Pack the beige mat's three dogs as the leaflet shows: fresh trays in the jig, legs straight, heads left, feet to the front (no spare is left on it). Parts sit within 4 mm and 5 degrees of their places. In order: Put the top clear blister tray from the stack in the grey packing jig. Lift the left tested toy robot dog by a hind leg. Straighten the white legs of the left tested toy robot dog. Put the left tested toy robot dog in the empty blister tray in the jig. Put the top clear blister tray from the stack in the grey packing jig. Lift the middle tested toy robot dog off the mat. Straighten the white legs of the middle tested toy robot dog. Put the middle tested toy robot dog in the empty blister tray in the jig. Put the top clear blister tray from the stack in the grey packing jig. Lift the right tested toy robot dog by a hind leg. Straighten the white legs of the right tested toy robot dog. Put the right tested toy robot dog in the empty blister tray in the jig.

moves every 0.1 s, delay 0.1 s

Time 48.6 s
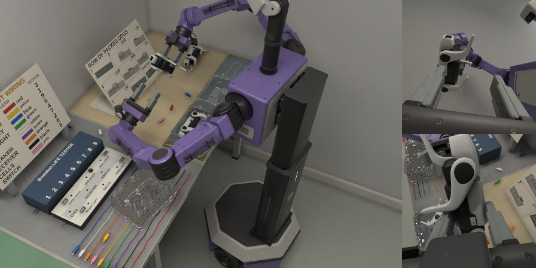C548 R465776598451565442423499564051e565743672 L452780567554446565578502437071e471781469

hold
hold
hold
hold
L505498501495506492460
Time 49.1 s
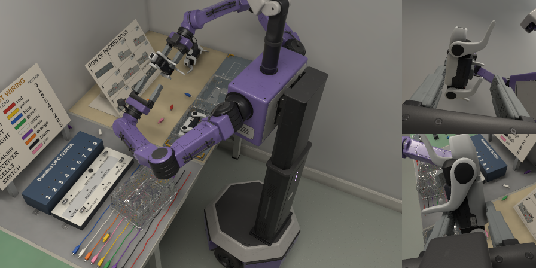C548 R465771591447557437423500564051e564743672 L455775571553444564577500436071e471780469

L510496503490512485460
L514495504485517479460
L515495505483519478465
L516495505482520478500
L516494506483519479500
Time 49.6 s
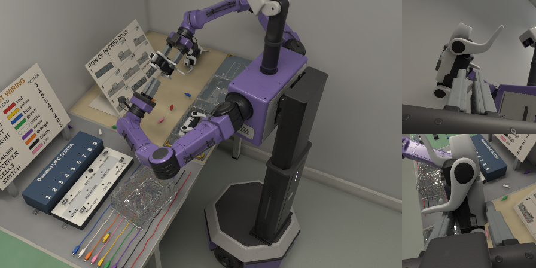C548 R465771591447557437423500564051e564743672 L458774572552442563564477427000e472780468

L516490510488514485500
L516486514
L512488513
L509493508500499501500
L513504501506492508500
